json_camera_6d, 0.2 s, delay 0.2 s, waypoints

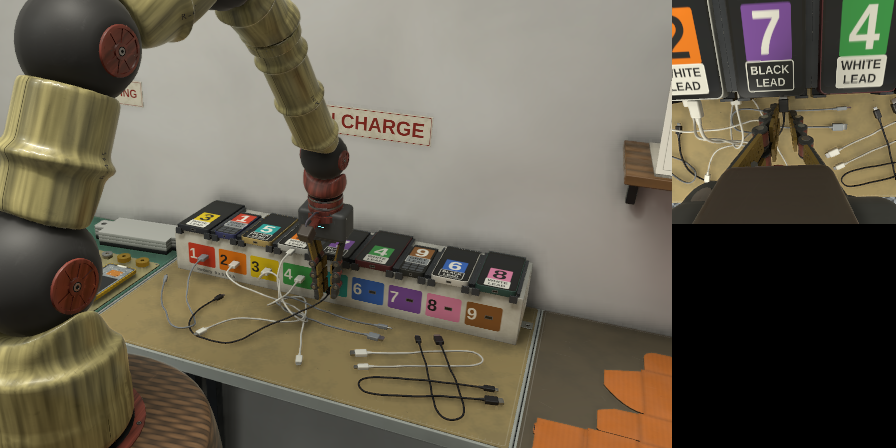R -16 122 1260, 2 86 51, 93 18 -33, 15. Base. Camera 682, 3 -92 -40
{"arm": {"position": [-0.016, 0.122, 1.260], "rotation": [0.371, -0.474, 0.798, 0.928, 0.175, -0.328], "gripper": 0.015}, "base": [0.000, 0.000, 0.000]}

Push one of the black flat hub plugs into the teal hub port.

{"arm": {"position": [-0.013, 0.118, 1.268], "rotation": [0.374, -0.474, 0.797, 0.927, 0.178, -0.329], "gripper": 0.000}, "base": [0.000, 0.000, -0.001]}
